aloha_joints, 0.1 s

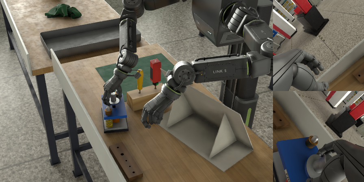R joints 79 13 -115 82 41 -46 78, 557 27 105, -1 -1 -100, 94 35 -2, 48, tips 13 10 105, 20 71 106, 5 71 105, -8 34 54, -18 33 49. L joints 115 82 -122 101 74 -49 31, 525 448 296, 0 0 -100, -100 -10 0, 24, tips 13 -21 105, 20 -58 106, 5 -58 105, -9 -34 55, -19 -34 49. Torso joints 897. Base. Camera 874 1370 1093, -25 -79 -56, -95 31 -1
[2.011, 1.427, -2.122, 1.756, 1.290, -0.864, 0.544, 0.30, 0.013, -0.021, 0.105, 0.020, -0.058, 0.106, 0.005, -0.058, 0.105, -0.009, -0.034, 0.055, -0.019, -0.034, 0.049, 1.381, 0.229, -2.000, 1.430, 0.722, -0.805, 1.353, 0.59, 0.013, 0.010, 0.105, 0.020, 0.071, 0.106, 0.005, 0.071, 0.105, -0.008, 0.034, 0.054, -0.018, 0.033, 0.049, 0.897, 0.000, 0.000, 0.000]

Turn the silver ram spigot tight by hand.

[2.008, 1.426, -2.124, 1.756, 1.288, -0.860, 0.546, 0.30, 0.012, -0.021, 0.105, 0.020, -0.058, 0.106, 0.005, -0.058, 0.105, -0.009, -0.034, 0.055, -0.018, -0.034, 0.048, 1.302, 0.087, -1.909, 1.321, 0.698, -1.262, 1.845, 0.39, 0.014, 0.029, 0.102, 0.019, 0.060, 0.105, 0.005, 0.060, 0.103, -0.009, 0.034, 0.052, -0.017, 0.033, 0.047, 0.898, 0.000, 0.000, 0.000]
